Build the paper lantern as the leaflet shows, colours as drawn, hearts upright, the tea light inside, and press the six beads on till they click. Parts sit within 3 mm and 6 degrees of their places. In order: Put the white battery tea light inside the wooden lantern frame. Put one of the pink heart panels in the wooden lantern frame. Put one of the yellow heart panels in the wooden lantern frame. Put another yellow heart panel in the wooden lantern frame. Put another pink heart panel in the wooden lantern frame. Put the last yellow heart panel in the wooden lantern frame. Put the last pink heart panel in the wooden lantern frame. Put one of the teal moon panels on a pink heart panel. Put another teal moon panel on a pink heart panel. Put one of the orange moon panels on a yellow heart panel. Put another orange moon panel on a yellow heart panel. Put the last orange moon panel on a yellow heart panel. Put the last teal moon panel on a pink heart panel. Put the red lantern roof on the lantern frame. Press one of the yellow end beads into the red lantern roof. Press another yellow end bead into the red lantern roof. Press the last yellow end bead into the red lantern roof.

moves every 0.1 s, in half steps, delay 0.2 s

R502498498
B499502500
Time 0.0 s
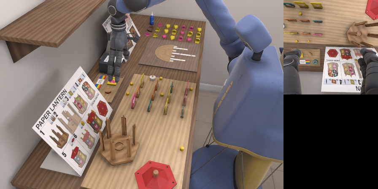C540 R479652480499600500473499404152t500408677i515590678m485590678e566577552

B495508500
B490516500
B485524501
B481532501
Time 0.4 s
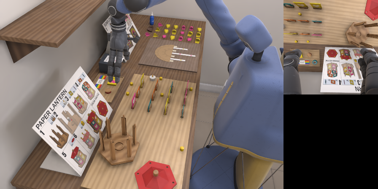C540 R480652477500600499473499404152t500408677i515590678m485590678e567577548

B477539501
B472545501
B469549501
B467554501
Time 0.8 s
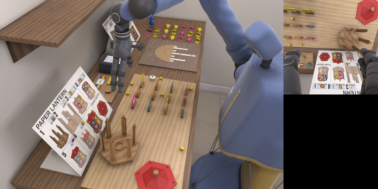C540 R486652457500600499473499404152t500408677i515590678m485590678e572576529

B466557501
B465558501
B464559501
B464559501
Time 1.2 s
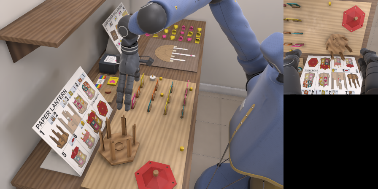C540 R493652430500600499473499404152t500408677i515590678m485590678e579577502

B465557501
B467554501
B470549501
B473544501
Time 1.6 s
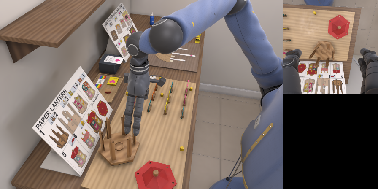C540 R502652401499600500474500404152t500408677i515590678m485590678e587577474

B477538501
B481531501
B486523501
B490516501
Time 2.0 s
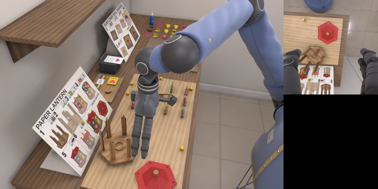C540 R507652381499600500474500403152t500408677i515590678m485590678e593577455

hold
hold
hold
hold
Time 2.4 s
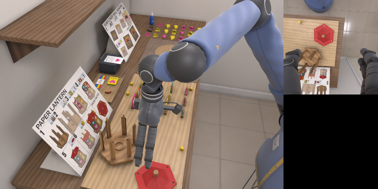C540 R509652377499600500474500403152t500408677i515590678m485590678e594577450

hold
hold
hold
hold
